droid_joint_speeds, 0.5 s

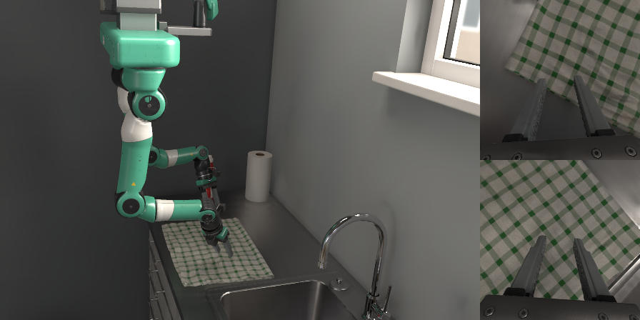R joints 2 -16 102 -157 63 -52, 277 -125 57, 40 33 -85, 68 -73 4, 40. L joints 16 6 84 -156 85 -78, 334 196 61, 20 -36 -91, -87 -48 0, 40. Torso joints 529. Base. Camera -215 -1568 927, 33 89 -33, 94 -33 6

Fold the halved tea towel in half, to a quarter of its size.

[-0.14, -0.01, -0.03, -0.03, -0.18, 0.25, 0.50, -0.07, 0.07, -0.10, -0.01, -0.09, 0.14, 0.49, 0.000, 0.000, 0.000, 0.000]
